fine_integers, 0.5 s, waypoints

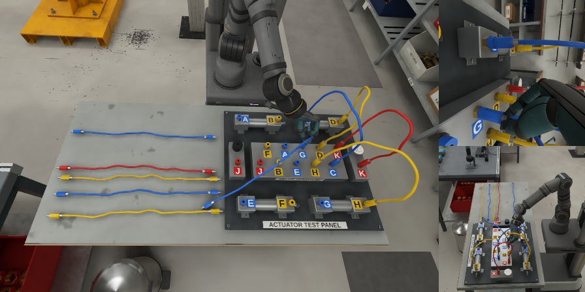R 442 236 918, 62 20 -76, -30 95 1, 0, tips 10 33 104, 13 47 106, 6 37 53. Base. Camera 755 -71 1482, -45 4 -89, -1 100 5
44215,23621,91807,-3636,24122,1425,0,1014,3335,10410,1336,4699,10606,563,3687,5328,0,0,0

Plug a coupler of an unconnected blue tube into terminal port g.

44359,23304,90568,-3654,24205,1334,0,1566,5708,9328,1860,2191,9356,557,3681,5384,3,18,-1
